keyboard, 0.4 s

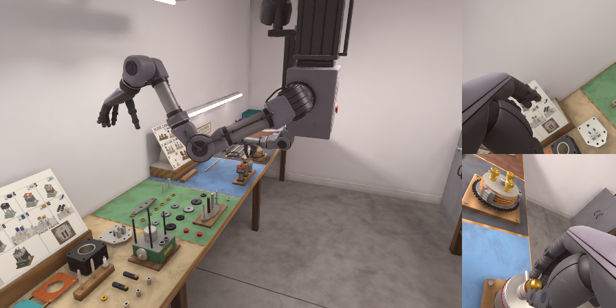R 124 669 1778, -1 100 -1, 77 1 64, 9, tips 14 33 124, 22 60 125, 5 55 125, -12 43 56, -28 40 51. L -378 248 970, 0 100 0, 93 0 -38, 96, tips 15 12 123, 26 -105 124, 5 -106 125, -16 -106 122, -40 -102 103. Base. Camera 1618, 0 35 94, 100 0 0

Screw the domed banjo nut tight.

R> d1 s1 e29 x9 thumb 2 1 0
